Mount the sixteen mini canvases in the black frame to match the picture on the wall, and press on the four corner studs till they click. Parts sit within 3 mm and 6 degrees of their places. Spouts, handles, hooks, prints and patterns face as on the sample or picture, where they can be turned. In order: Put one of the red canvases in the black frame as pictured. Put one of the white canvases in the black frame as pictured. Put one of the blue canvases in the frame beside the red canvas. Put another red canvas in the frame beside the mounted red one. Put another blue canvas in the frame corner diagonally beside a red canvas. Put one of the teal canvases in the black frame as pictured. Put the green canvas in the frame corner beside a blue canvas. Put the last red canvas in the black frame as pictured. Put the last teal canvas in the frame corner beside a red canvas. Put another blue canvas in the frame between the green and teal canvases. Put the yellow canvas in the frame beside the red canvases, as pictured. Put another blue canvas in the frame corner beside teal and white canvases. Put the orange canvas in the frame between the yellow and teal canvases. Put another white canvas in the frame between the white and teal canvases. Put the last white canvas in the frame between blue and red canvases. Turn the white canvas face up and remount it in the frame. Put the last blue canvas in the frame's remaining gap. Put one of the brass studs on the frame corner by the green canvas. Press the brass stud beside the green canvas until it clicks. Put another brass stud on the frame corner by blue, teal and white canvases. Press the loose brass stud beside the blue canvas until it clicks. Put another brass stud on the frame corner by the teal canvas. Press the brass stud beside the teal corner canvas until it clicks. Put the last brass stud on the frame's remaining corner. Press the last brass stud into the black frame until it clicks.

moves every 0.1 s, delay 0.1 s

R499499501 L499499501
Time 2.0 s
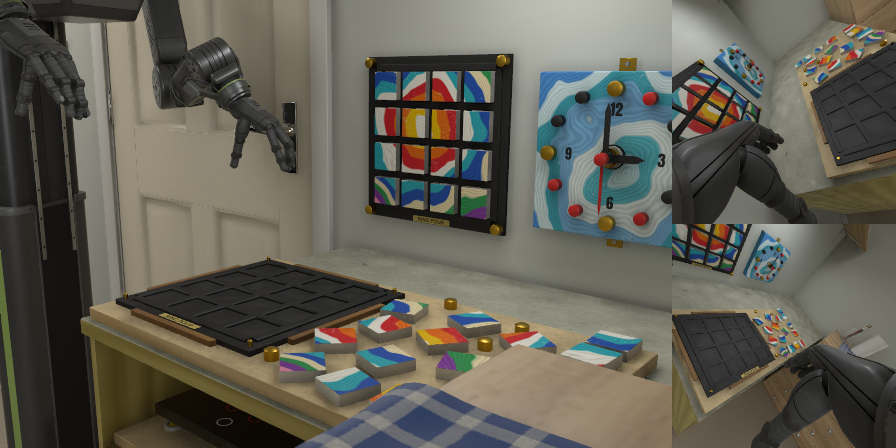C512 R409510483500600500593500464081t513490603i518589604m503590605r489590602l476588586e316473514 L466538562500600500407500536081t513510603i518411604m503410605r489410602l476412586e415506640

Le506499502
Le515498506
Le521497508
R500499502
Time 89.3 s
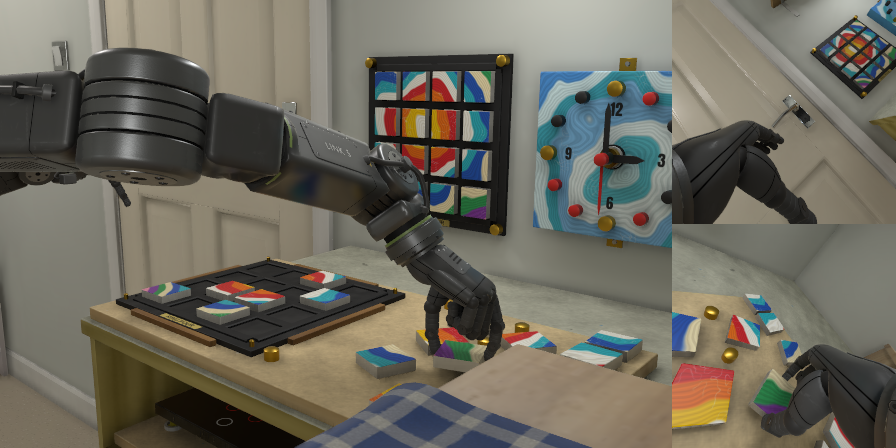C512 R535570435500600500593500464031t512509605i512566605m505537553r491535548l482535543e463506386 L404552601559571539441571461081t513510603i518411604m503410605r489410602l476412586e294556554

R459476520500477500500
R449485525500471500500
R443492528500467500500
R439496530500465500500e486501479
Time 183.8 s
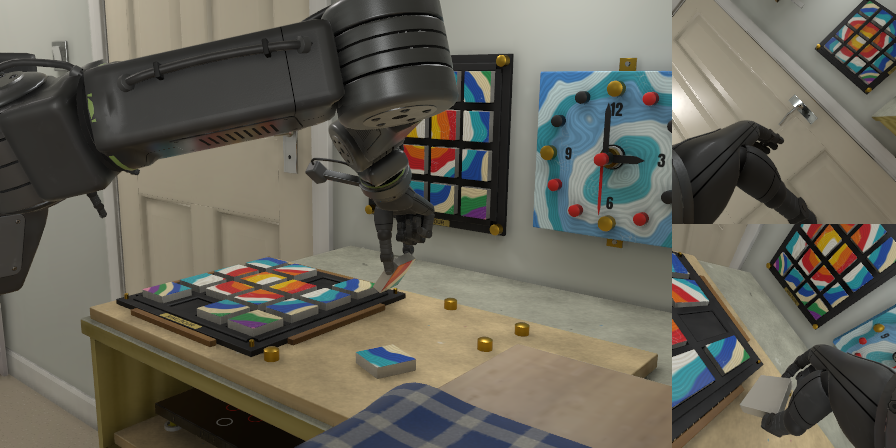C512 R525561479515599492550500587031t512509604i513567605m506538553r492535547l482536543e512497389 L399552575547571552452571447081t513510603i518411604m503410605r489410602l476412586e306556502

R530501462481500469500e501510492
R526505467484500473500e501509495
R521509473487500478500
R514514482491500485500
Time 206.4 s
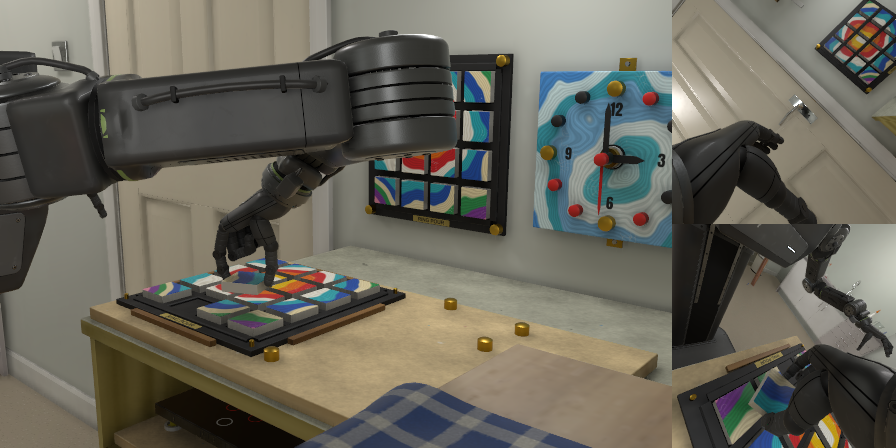C512 R470562472501600500402501518031t512509605i512567605m505538552r492535547l482535543e513504404 L399552575547571552452571447081t513510603i518411604m503410605r489410602l476412586e306556502

R469499522500452501500e485498571
R469500521500452501500e477489573
R469500521501453500500e470479571
R471504519501457500500e465476566
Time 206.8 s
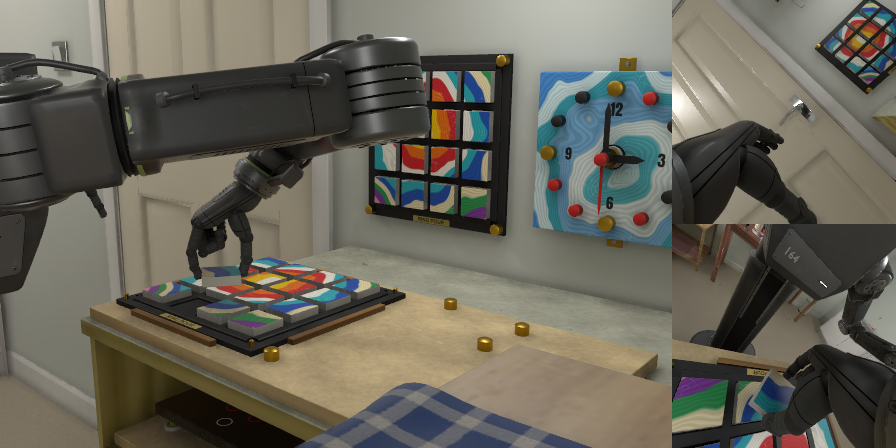C512 R460562479500600500406500466031t512509605i512567605m505538552r492535547l482535543e507502427 L399552575547571552452571447081t513510603i518411604m503410605r489410602l476412586e306556502

R475508517501462500500e464478557
R481515512500471500500e468485545
R488519508500479500500e475492533
R493516504501488500500e484496520
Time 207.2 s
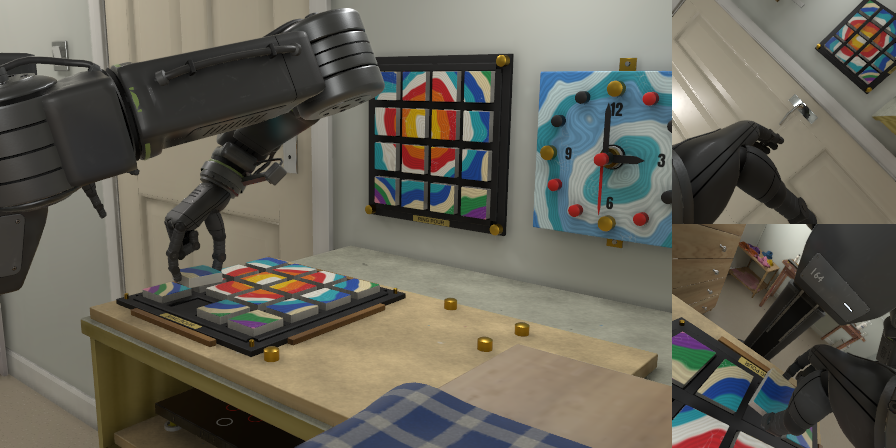C512 R452565484500600500425500434031t512509605i512567605m505538552r492535547l482535543e498496440 L399552575547571552453571447081t513510603i518411604m503410605r489410602l476412586e306556502

R497509501501494500500t500514499r500501500
hold
hold
hold
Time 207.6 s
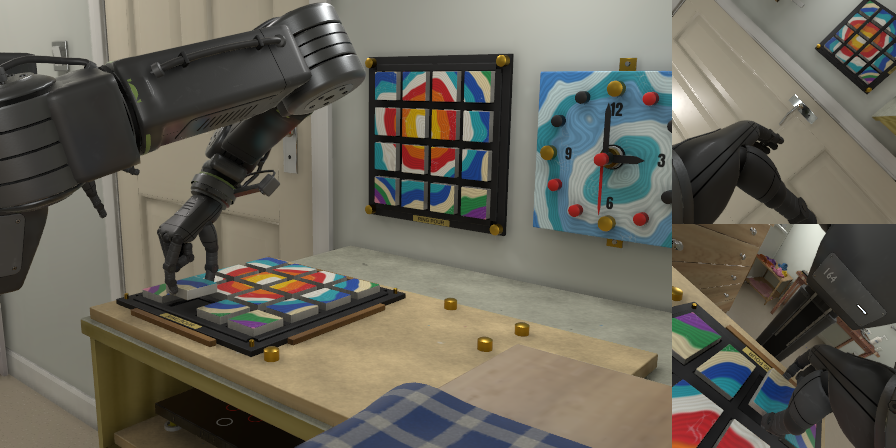C512 R451569486500600500432500426031t512509605i512567605m505538552r492536547l482535543e494495445 L399552575547571552453571447081t513510603i518411604m503410605r489410602l476412586e306556502

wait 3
R501499498
hold
hold
R500500498
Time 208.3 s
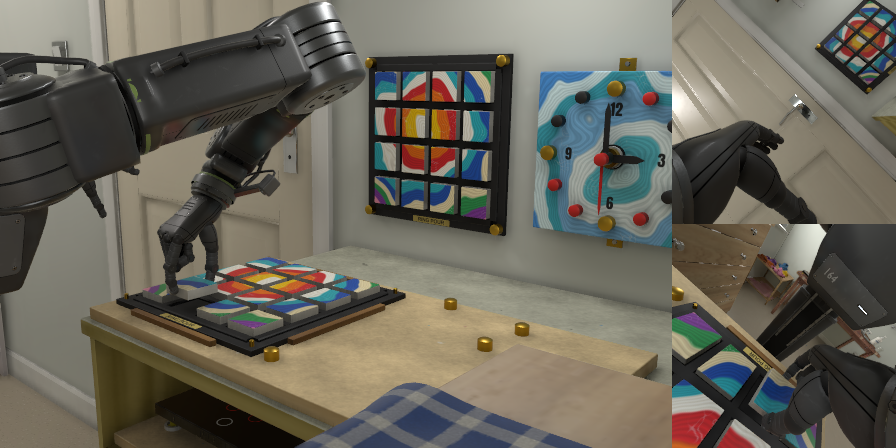C512 R451569485500600500432500426031t512510605i512567605m505538552r492536547l482535543e495495444 L399552575547571552453571447081t513510603i518411604m503410605r489410602l476412586e306556502

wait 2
R501507498
R502513498
R502515498
R501513498t500510499i501490499
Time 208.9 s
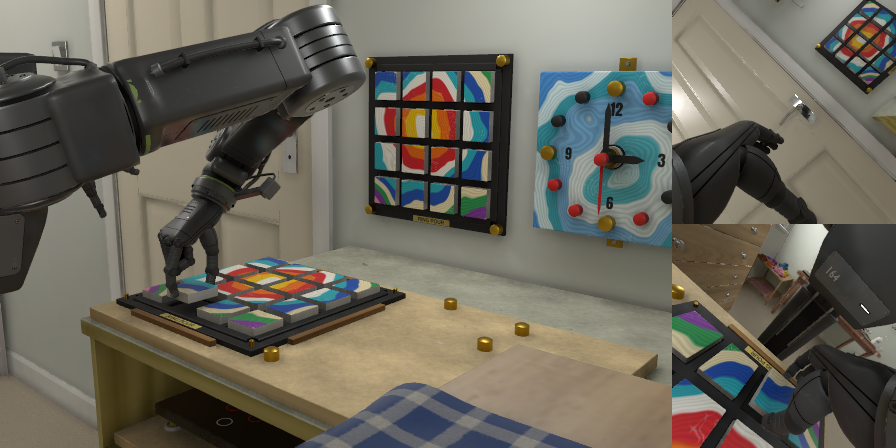C512 R451571485500600500432500426031t512510605i512567605m505538552r492536547l482535543e495497445 L399552575547571552453571447081t513510603i518411604m503410605r489410602l476412586e306556502

Rt500503500i500497500
Rt500499500i500501500
R499501498t500499500i500501500
Rt500498500i500502500
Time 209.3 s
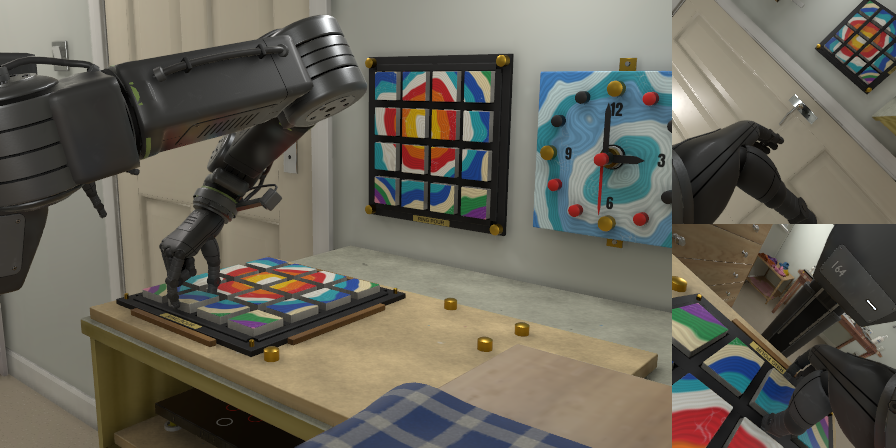C512 R451574485500600500432500426033t512508605i512569605m505538552r492536547l482535543e495499445 L399552575547571552453571447081t513510603i518411604m503410605r489410602l476412586e306556502

Rt500498500i500502500
Ri500502500
Ri500502500
Ri500502500
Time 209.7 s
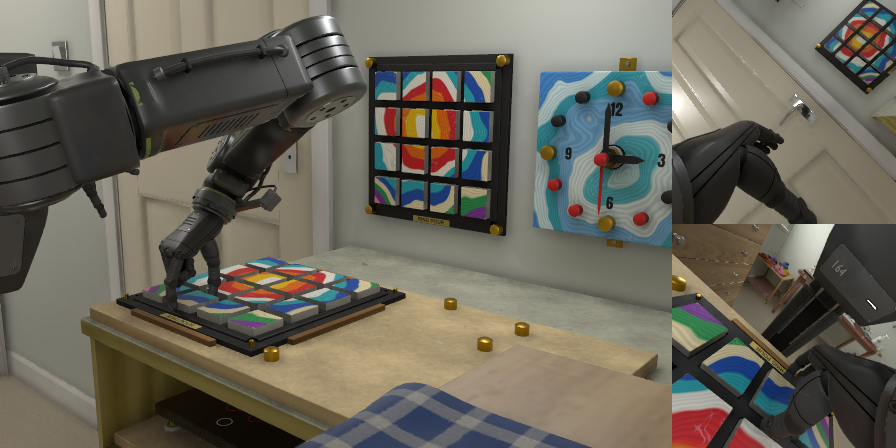C512 R451574485500600500432500426036t512506605i512572605m505538552r492536547l482535543e495499445 L399552575547571552453571447081t513510603i518411604m503410605r489410602l476412586e306556502

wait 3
R500490499
R500480499e499489498
R500472499t501501500m500499504r500500502l500499503e498483497
R500471499m500499505r500500503
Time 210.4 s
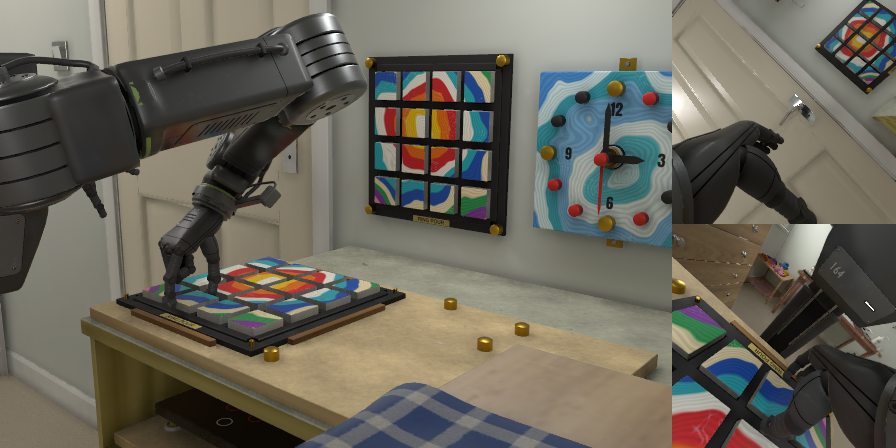C512 R451570485500600500432500426037t512506605i512572605m505538552r492536547l482535543e495496444 L399552575547571552453571447081t513510603i518411604m503410605r489410602l476412586e306556502

R500478499i501500500m500500505r500497504l501498503
Rm500500505r500498505l501499504
Rm500500505r500500503
Rr500501503
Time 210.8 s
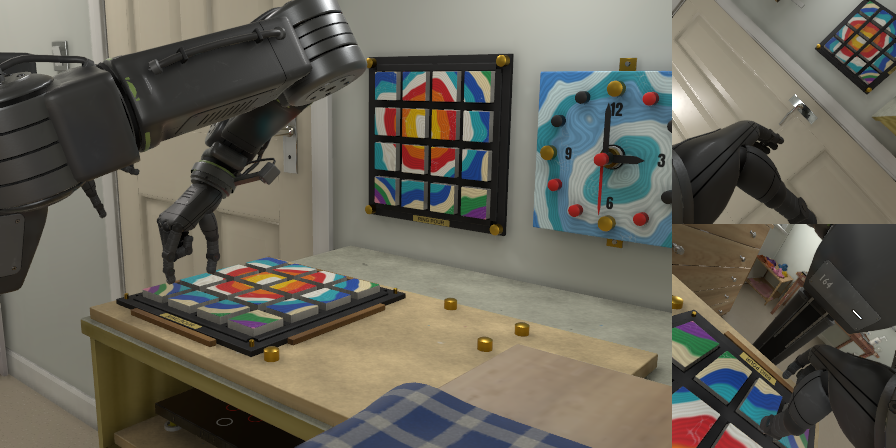C512 R451564485500600500432500426035t512507605i513572605m505537558r492534552l482533547e495493443 L399552575547571552453571447081t513510603i518411604m503410605r489410602l476412586e306556502

Rr500500502l500500501
R500499498l500500501
hold
Rt500498500i501503501m500499504
Rt500493500i503508500m499503519
Rt500487500i505512500m498519535
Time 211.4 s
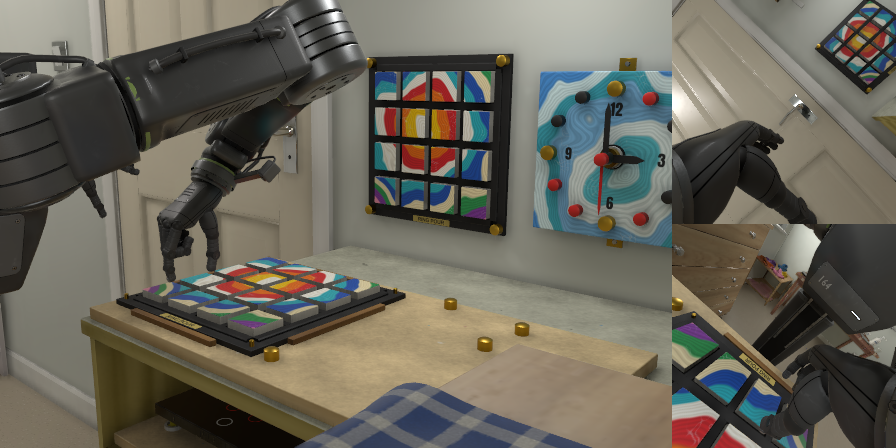C512 R451564485500600500432500426037t512506605i513574606m505536565r492534555l482533550e495493443 L399552575547571552453571447081t513510603i518411604m503410605r489410602l476412586e306556502

Rt500486498i505511499m499546536
Rt500490498i504509498m500547522
Rm502531506
Rm502514500
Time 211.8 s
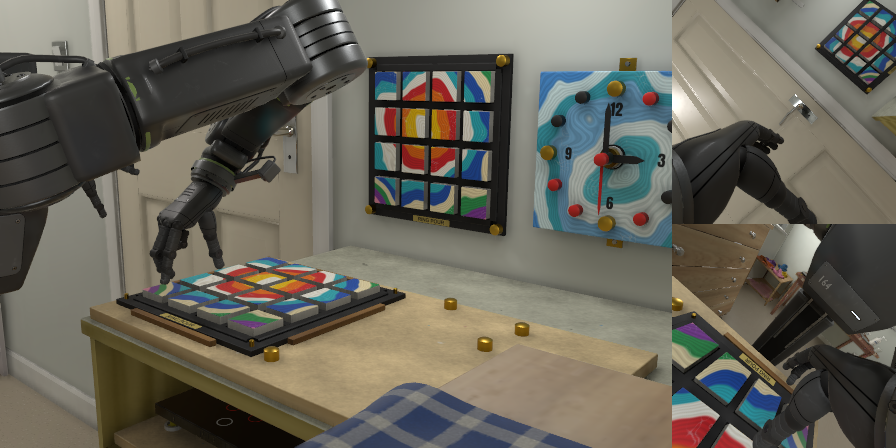C512 R451564485500600500432500426081t512491604i519587604m504581605r492534555l482533550e495493443 L399552575547571552453571447081t513510603i518411604m503410605r489410602l476412586e306556502

hold
Rm500503500
hold
R501500498t500508501i500494501m500497500
R503499495500501500500t500513501i500487501m500491500
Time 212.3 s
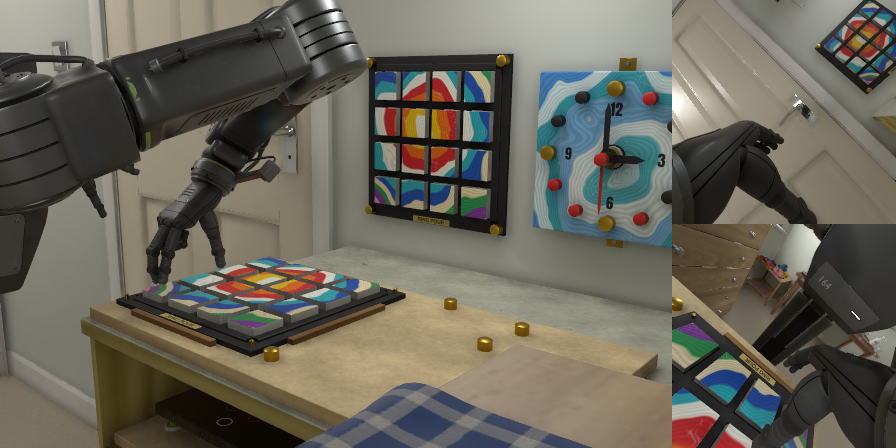C512 R451564485500600500432500426081t512490603i520589604m505589605r492534555l482533550e495493443 L399552575547571552453571447081t513510603i518411604m503410605r489410602l476412586e306556502

R506498491500502500500t500515501i500484501m500487500
R510498486500504500500t500513500i500486500m500488500
R514498481500507500500t500513500i500487500m500488500
R517498476500509500500t500513500i500488500m500488500e515494473
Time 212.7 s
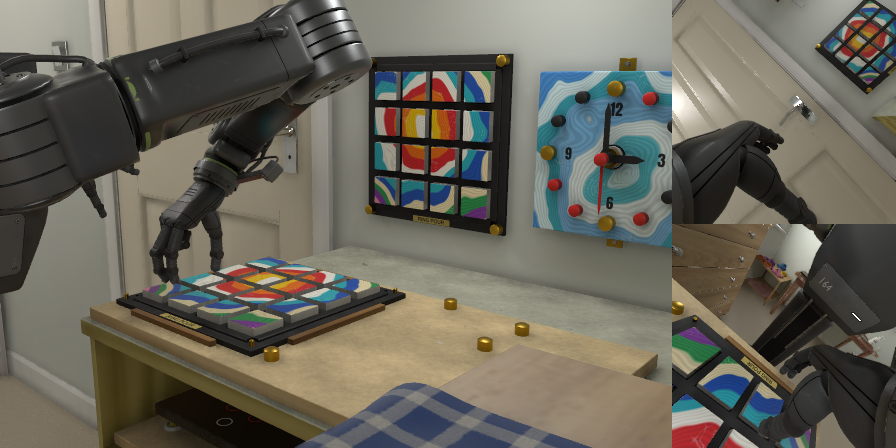C512 R453563482500600500430500428053t512507604i520570605m505575605r492534555l482533550e498492439 L399552575547571552453571447081t513510603i518411604m503410605r489410602l476412586e306556502

R519499473500510500500t500507500i500495500m500488500
R520499471500510500500t500504500i500496500m500493500
R520499471500510500500t500503500i500497500m500495500
R520500471500510500500t501502500i500499500m500499500e515497464
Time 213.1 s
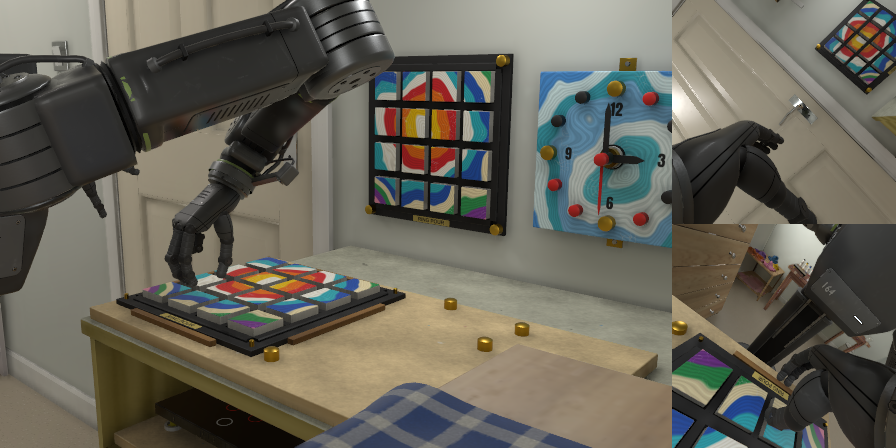C512 R459563474500600500423500436033t512517604i520561605m505563605r492534555l482533550e503491428 L399552575547571552453571447081t513510603i518411604m503410605r489410602l476412586e305556502

R521500471500510500500t501507499i500497500m500497499r500500499l500500499e513497464
R521500471499510500500t501500500i501500500m500499500r500500501l501500500
R520499471499510500500t500504500i500498500m500497500r500499500l500500499
R520499471499510500500t500498500i500501500m500500501r500500501l500500501
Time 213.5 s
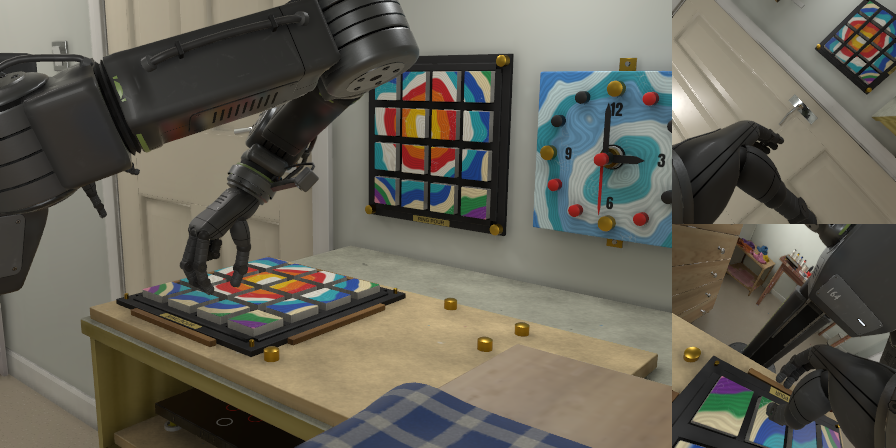C512 R466563466500600500416500445027t513520604i520559605m505560605r492534555l482533550e508490416 L399552575547571552453571448081t513510603i518411604m503410605r489410602l476412586e306556502

R521499471500510500500e508501461
R521500471500510500500i500501500e506501460
R520500471500510500500e505502459
R520500471500511500500e503504460
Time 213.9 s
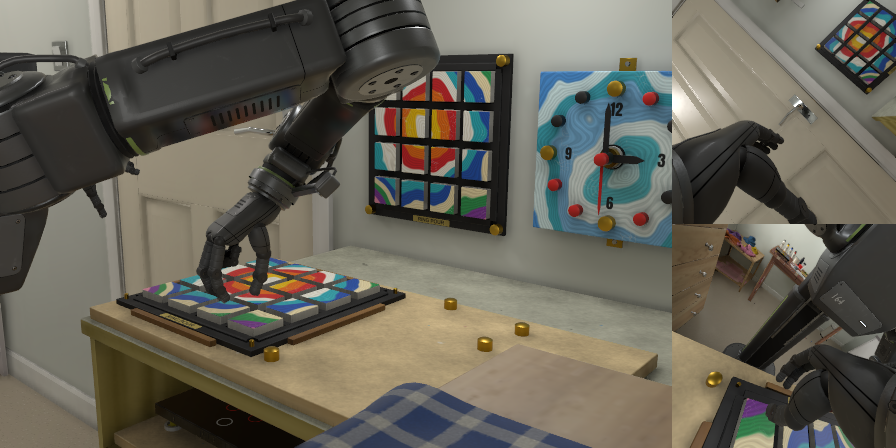C512 R473563457500600500411500455028t513519604i520560605m505560606r492534556l482533550e510491403 L399552575547571552453571448081t513510603i518411604m503410605r489410602l476412586e306556502

R520500472500510500500
R519504474499509500500
R516510477499508500500
R512517482499506499500
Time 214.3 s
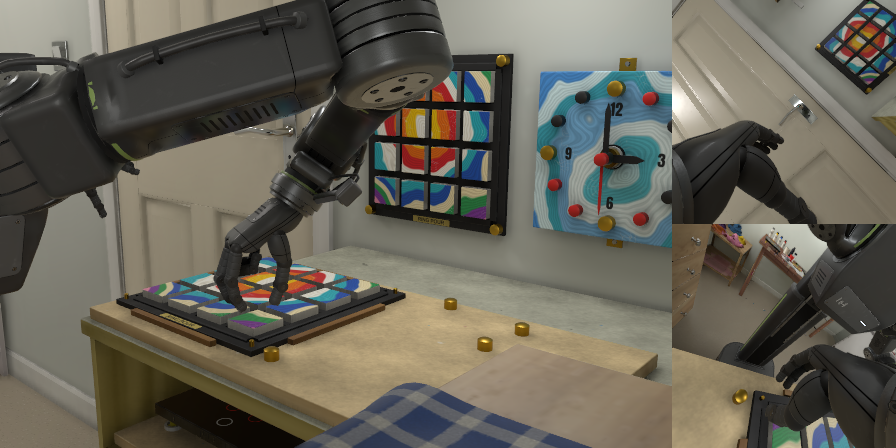C512 R479564448499600500406500465028t513519604i520560605m505560606r492534556l482533550e511493391 L399552575547571552453571448081t513510603i518411604m503410605r489410602l476412586e306556502

R508522487500505499500
R505518492
hold
hold
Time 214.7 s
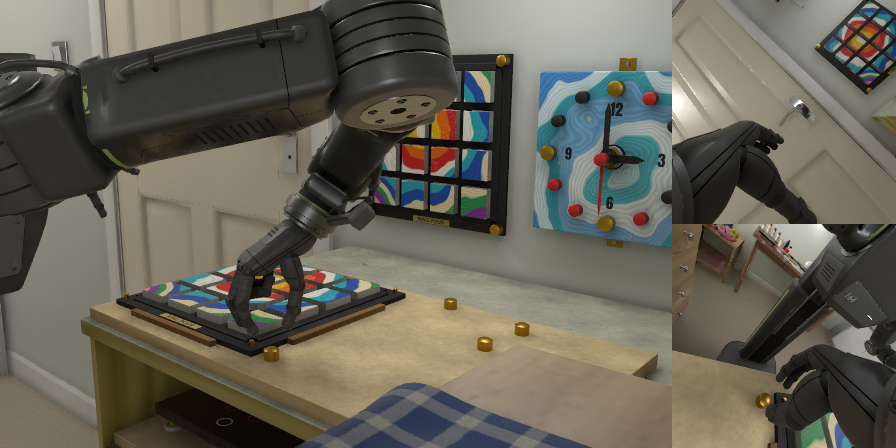C512 R482570445500600500405500470028t513519604i520560605m505560606r492534556l482533550e511496388 L399552575547571552452571447081t513510603i518411604m503410605r489410602l476412586e306556502

R500501499500500500500
hold
hold
hold
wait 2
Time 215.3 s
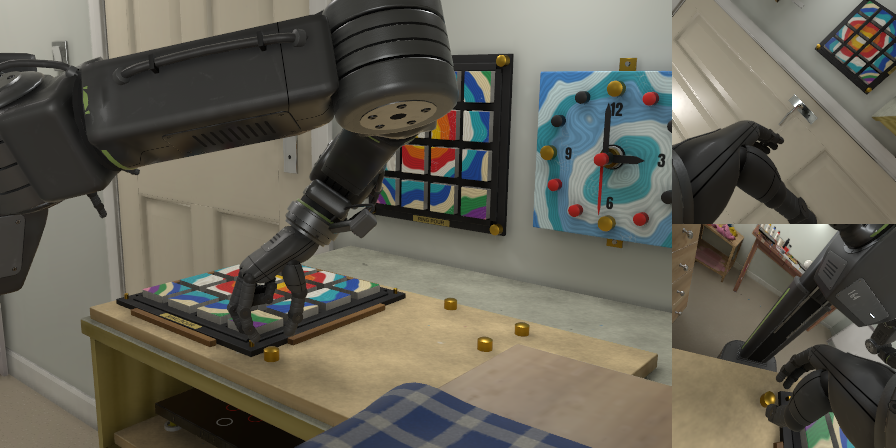C512 R482570444500600500405500470028t513519604i520560605m505560606r492534556l482533550e511497388 L399552575547571552452571447081t513510603i518411604m503410605r489410602l476412586e306556502

R499500500
hold
hold
R499499499
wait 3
R500506499
R500513499t500502500i500498500m500496499e501502506
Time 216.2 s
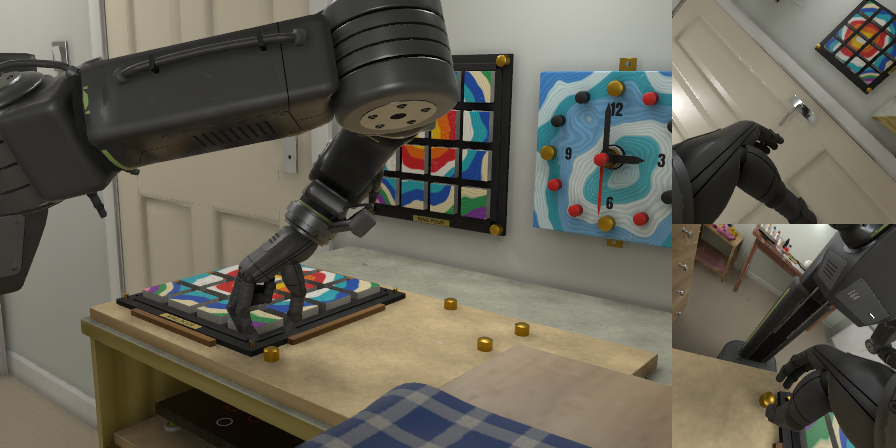C512 R482571445500600500405500470028t513519604i520560605m505560606r492534556l482533550e511497388 L399552575547571552452571447081t513510603i518411604m503410605r489410602l476412586e306556502

R500515499t500504500i500496500m500494499
R500513499i500496500m500495500
R500509499t500503500i500496500m500496500
Rt500503500i500496500m500496500
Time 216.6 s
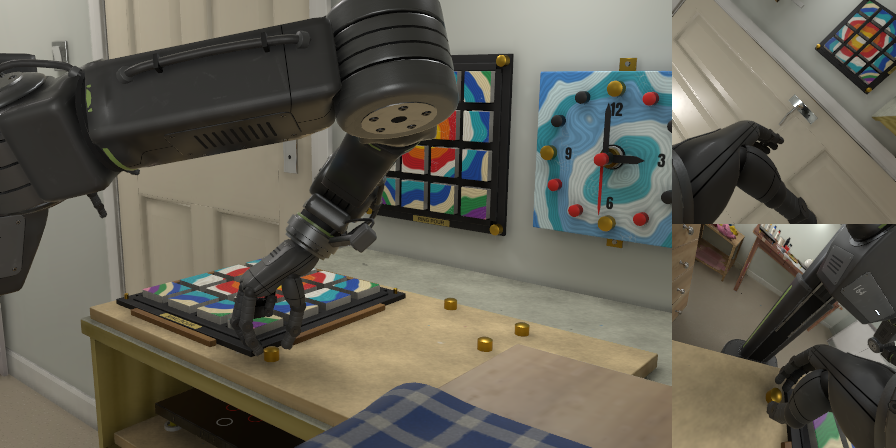C512 R482575444500600500405500470020t513523604i520556605m505554605r492534556l482533550e512498390 L399552575547571552452571447081t513510603i518411604m503410605r489410602l476412586e306556502

R500503499i500496500m500495500
Rt499503500i500496500m500495500
Rt499501500i500496500m500499500
Rt500498500i500495500m500501500
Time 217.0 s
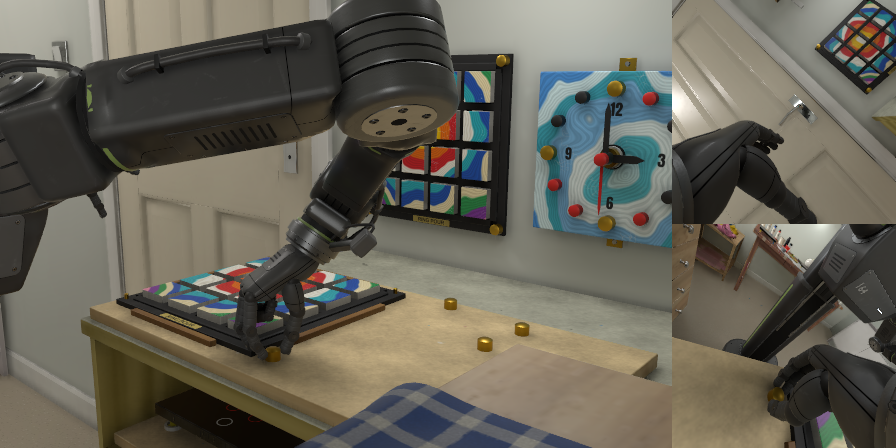C512 R482576444500600500405500470014t513524604i520551605m505550606r492534556l482533550e512498390 L399552575547571552452571447081t513510603i518411604m503410605r489410602l476412586e306556502

Ri500495500
Rt500505499i500499499m500497499
R499498499t501510498m500495498r500500497l500500498
R499490499t501508499m500497499
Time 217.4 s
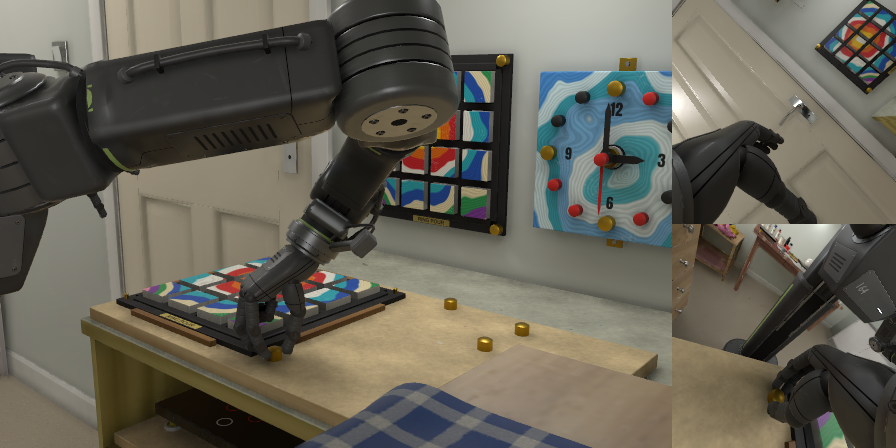C512 R482576444500600500405500470013t513524604i520549605m505550605r492534555l482533550e512498390 L399552575547571552452571447081t513510603i518411604m503410605r489410602l476412586e306556502

R499480500i499498499m500497499l501500498
R497471502t500506499i499496499m500496499r500500498l501500498
R494467504t500507498m500495498r500500498e497487497
R489475507r500500498l500500498e498488504
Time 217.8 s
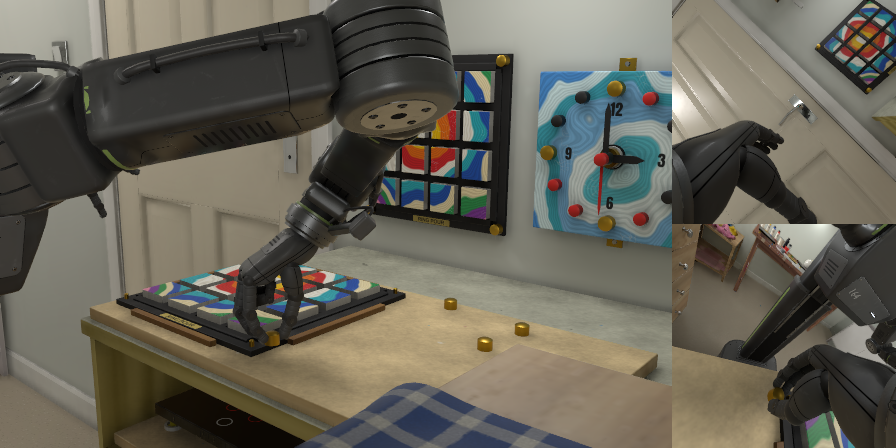C512 R482569445500600500405500470012t513525604i520550605m506550605r492534552l483533547e511496388 L399552575547571552452571448081t513510603i518411604m503410605r489410602l476412586e306556502

R485486511t500508498r500500498l500500498e499490513
R484502512r500500498e501497518
R485514511e502502520
R490515506r499501498l500501499e502504514
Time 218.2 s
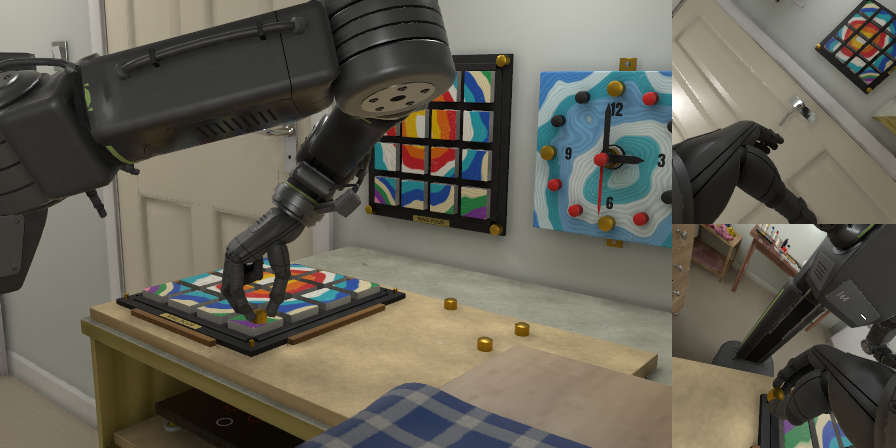C512 R477567449500600500405500470012t513525604i520550605m506550605r492534550l482533545e511494393 L399552575547571552453571447081t513510603i518411604m503410605r489410602l476412586e306556502

Re501503508
Rl500501499
Rr500501499l500501499
hold
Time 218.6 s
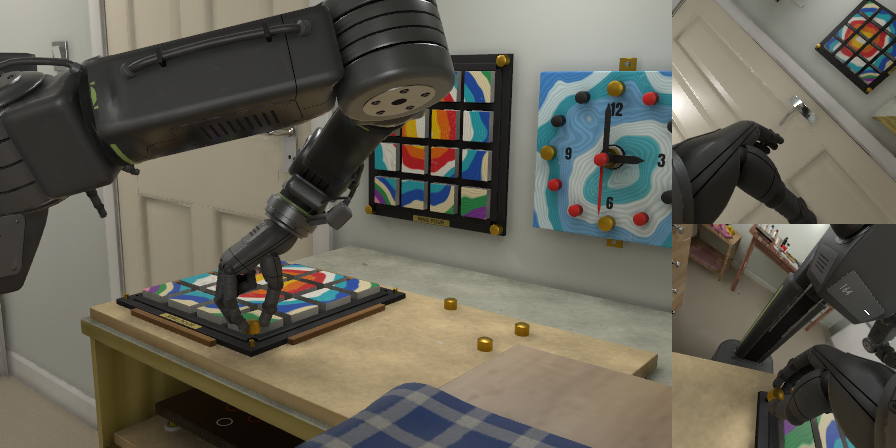C512 R476570449500600500405500470012t513525604i520550605m506550605r492535548l482535544e511494395 L399552575547571552452571447081t513510603i518411604m503410605r489410602l476412586e306556502

hold
R498501501
R498503501e501506503
R498505501e502509502
R499506500e502510501
R499506500e502509501
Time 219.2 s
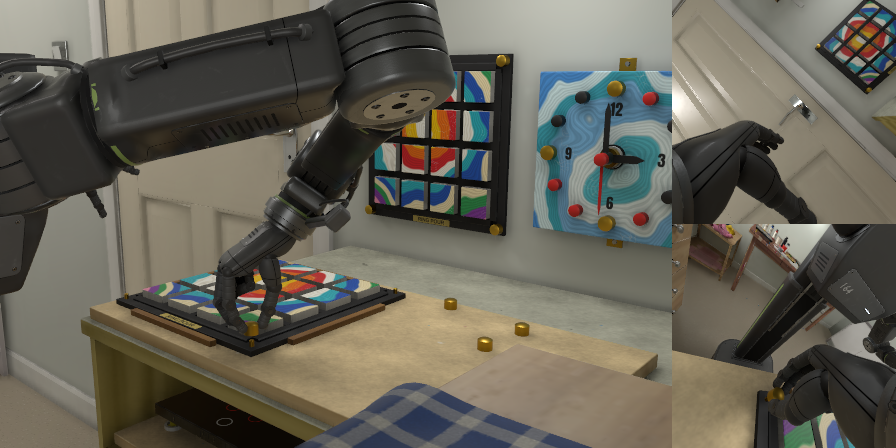C512 R475571450500600500405500470012t513525604i520550605m506550605r492535548l482535544e512496395 L399552575547571552453571447081t513510603i518411604m503410605r489410602l476412586e306556502

R499506499
R500506499
R500505499t500506499i499498500m499497499
R500504499t500502500i500499500m500499500
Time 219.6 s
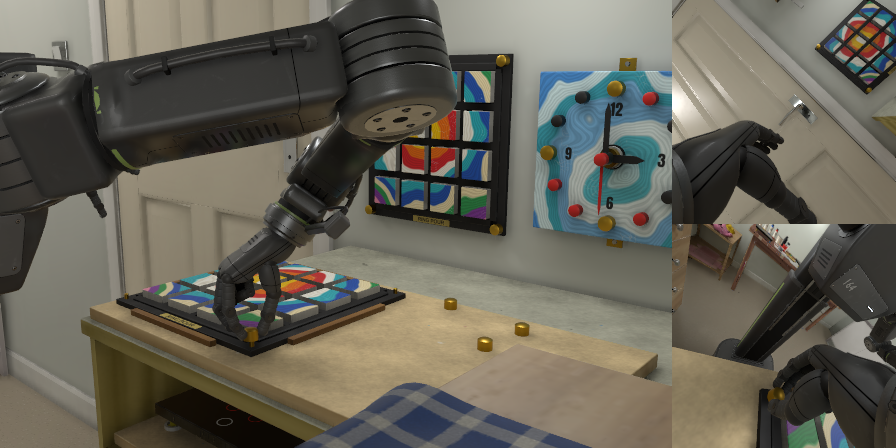C512 R475572450500600500405500470012t513525604i520549605m506550605r492535548l482535544e512498395 L399552575547571552453571448081t513510603i518411604m503410605r489410602l476412586e306556502

R500503499t500499500i500501500m500501500
Ri500501500
Rt500498500i500502500m500502500
Rt500498500i500503500m500503500
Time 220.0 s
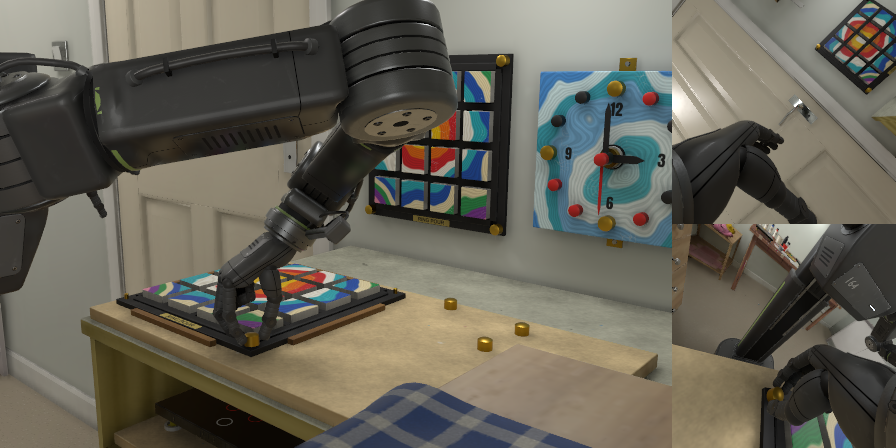C512 R475573450500600500405500470015t513524605i520551605m505551605r492535548l482535544e512498395 L399552575547571552452571447081t513510603i518411604m503410605r489410602l476412586e306556502

Rt500497500i500503500m500504500
Rt500498500i500504500m500505500r500500501l500500501
Rt500500499r500499504l500500503
Rt500501500m500502500r500499503l500499503
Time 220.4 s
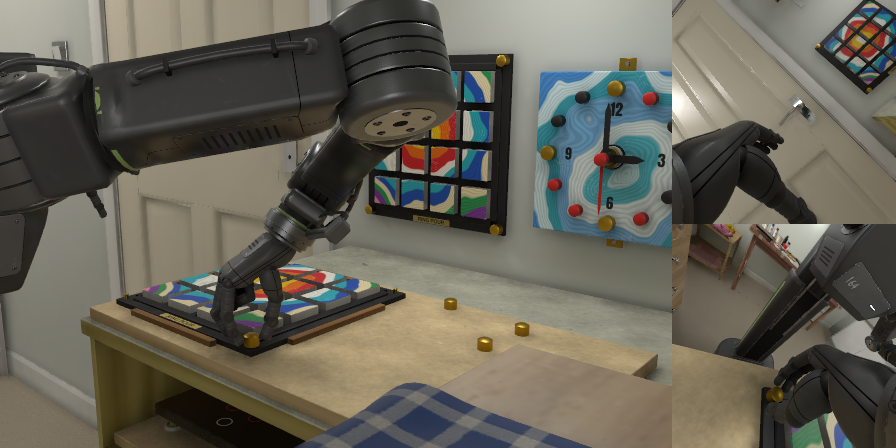C512 R475574450500600500405500470022t513521605i520555605m505556605r492535549l482535544e512498395 L399552575547571552453571447081t513510603i518411604m503410605r489410602l476412586e306556502

Rr500498503l501498504
Rr500498503
Rl501499502
Rr500500502
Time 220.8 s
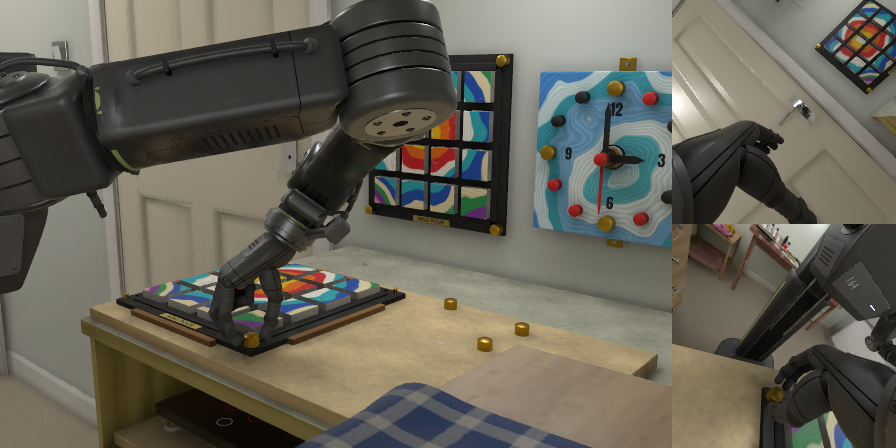C512 R475574450500600500405500470022t513522605i520556605m506557605r492533553l482533549e512498395 L399552575547571552452571447081t513510603i518411604m503410605r489410602l476412586e306556502

Rl500500501
hold
Rr500501501
R499498499
R499492499
R498486499500500501500
R493486497499500505500
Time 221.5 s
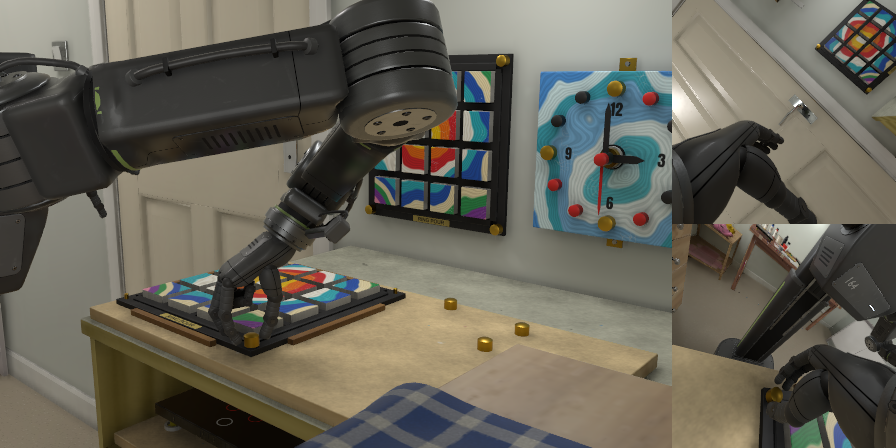C512 R475572450500600500405500470022t513522605i520556605m506557605r492534555l482533550e512498395 L399552575547571552452571447081t513510603i518411604m503410605r489410602l476412586e306556502

R488490495497500508500
R489497495497500508500
R493501496
R497505498
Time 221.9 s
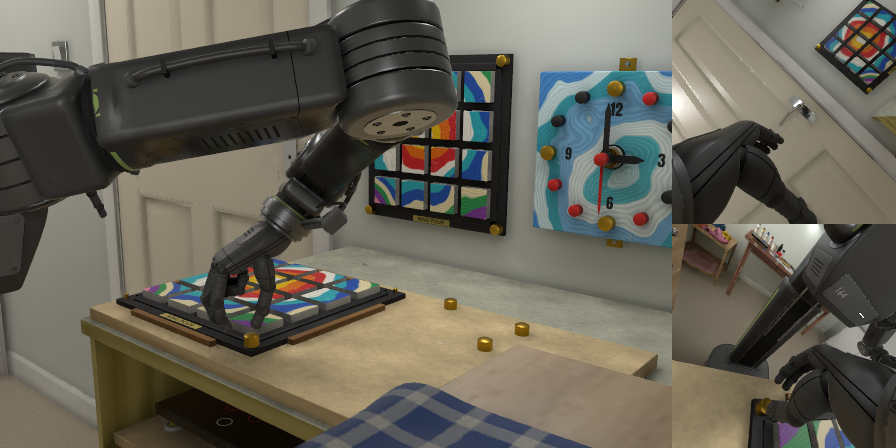C512 R472570449493600498405493470022t513522605i520556605m506557605r492534555l482533550e512499394 L399552575547571552453571447081t513510603i518411604m503410605r489410602l476412586e306556502

R498508498
R499512499e501502504
R499514498
R499514498
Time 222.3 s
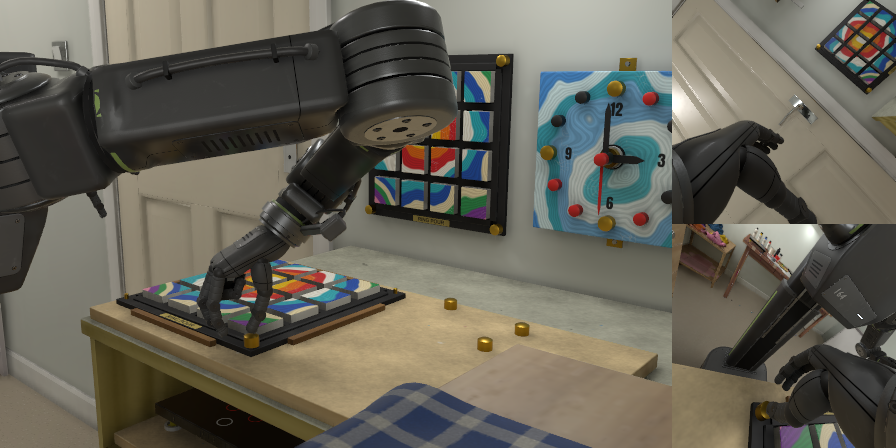C512 R472571449492600497405492470022t513522604i520556605m506557605r492534555l482533550e512499395 L399552575547571552453571448081t513510603i518411604m503410605r489410602l476412586e306556502

hold
R499513498
Rt499499501
R501500499500500500500t498498501i500501500m500501500
